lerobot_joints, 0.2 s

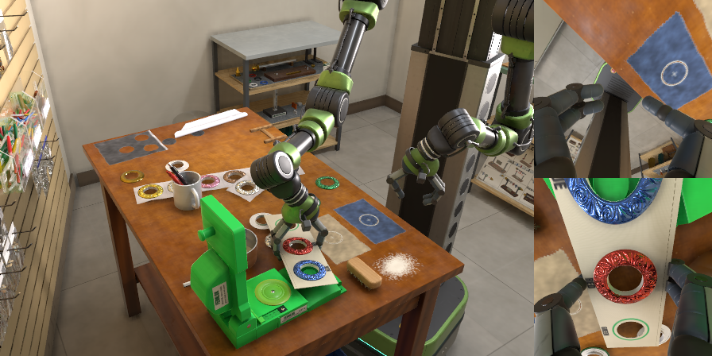R joints -16 39 54 35 -111 57, 629 1 29, 8 8 -99, 81 -58 2, 79, tips 0 -48 144, 12 48 145, -12 48 145. L joints -7 -25 141 33 -93 130, 310 132 80, 0 0 -100, 41 -91 0, 47, tips 0 33 130, 12 -32 131, -12 -32 131. Torso joints 599. Base. Camera 1387 571 827, -63 -57 -53, -67 74 1
{"right_j1.pos": -15.6, "right_j2.pos": 38.7, "right_j3.pos": 54.5, "right_j4.pos": 35.4, "right_j5.pos": -111.5, "right_j6.pos": 56.5, "right_grip.pos": 63, "right_thumb_x.pos": 0.0, "right_thumb_y.pos": -48.2, "right_thumb_z.pos": 144.5, "right_index_x.pos": 11.5, "right_index_y.pos": 47.7, "right_index_z.pos": 145.5, "right_middle_x.pos": -11.5, "right_middle_y.pos": 47.8, "right_middle_z.pos": 145.4, "left_j1.pos": -7.3, "left_j2.pos": -24.6, "left_j3.pos": 141.2, "left_j4.pos": 33.0, "left_j5.pos": -92.5, "left_j6.pos": 130.2, "left_grip.pos": 38, "left_thumb_x.pos": 0.0, "left_thumb_y.pos": 32.9, "left_thumb_z.pos": 129.5, "left_index_x.pos": 11.5, "left_index_y.pos": -31.7, "left_index_z.pos": 131.0, "left_middle_x.pos": -11.5, "left_middle_y.pos": -31.5, "left_middle_z.pos": 130.9, "t1.pos": 599.4, "forward.pos": 0.0, "left.pos": 0.0, "turn_left.pos": 0.0}

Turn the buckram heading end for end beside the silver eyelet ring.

{"right_j1.pos": -15.9, "right_j2.pos": 36.8, "right_j3.pos": 62.6, "right_j4.pos": 36.1, "right_j5.pos": -113.0, "right_j6.pos": 57.5, "right_grip.pos": 51, "right_thumb_x.pos": 0.0, "right_thumb_y.pos": -18.5, "right_thumb_z.pos": 140.2, "right_index_x.pos": 11.5, "right_index_y.pos": 24.7, "right_index_z.pos": 144.4, "right_middle_x.pos": -11.5, "right_middle_y.pos": 25.1, "right_middle_z.pos": 144.4, "left_j1.pos": -7.3, "left_j2.pos": -24.6, "left_j3.pos": 141.3, "left_j4.pos": 33.0, "left_j5.pos": -92.5, "left_j6.pos": 130.2, "left_grip.pos": 37, "left_thumb_x.pos": 0.0, "left_thumb_y.pos": 32.0, "left_thumb_z.pos": 129.4, "left_index_x.pos": 11.5, "left_index_y.pos": -31.0, "left_index_z.pos": 130.9, "left_middle_x.pos": -11.5, "left_middle_y.pos": -31.3, "left_middle_z.pos": 130.8, "t1.pos": 599.4, "forward.pos": -0.1, "left.pos": -0.1, "turn_left.pos": 0.0}
